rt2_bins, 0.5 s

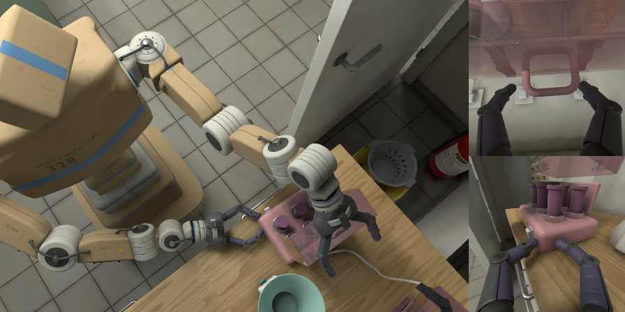R 529 255 170, 48 86 -17, 87 -49 0, 28, tips 0 -23 145, 0 22 146. L 712 345 403, 75 0 -67, 4 100 4, 105, tips 0 61 146, 0 -60 147. Camera 596 122 1193, -24 19 -95, 61 79 0

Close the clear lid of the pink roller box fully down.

0 128 128 128 128 128 128 206 128 128 128 128 128 128 128 132 115 126 129 128 42 128 128 128 128 128 128
